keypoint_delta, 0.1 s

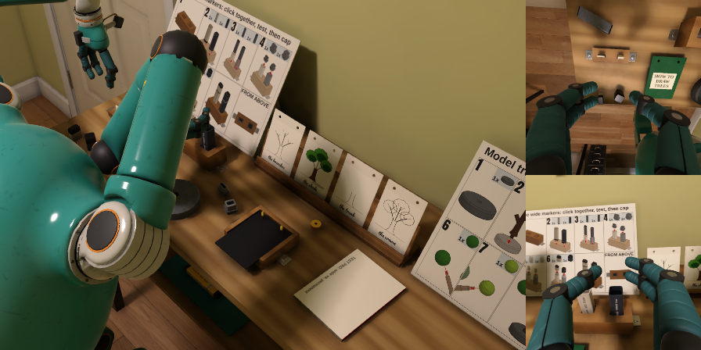R -142 819 1088, 69 5 72, 72 1 -69, 32, tips 0 -25 146, 12 24 147, -12 24 147. L -377 819 1223, 1 100 0, 69 -1 -72, 45, tips 0 32 145, 12 -30 146, -12 -30 146. Base. Camera 980, 0 68 73, 100 -1 0

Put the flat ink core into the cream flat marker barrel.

R497499500497500502503500496t500500500i500500500m500500500 L497499500503500496497501502t500500500i500500500m500500500 B474517499
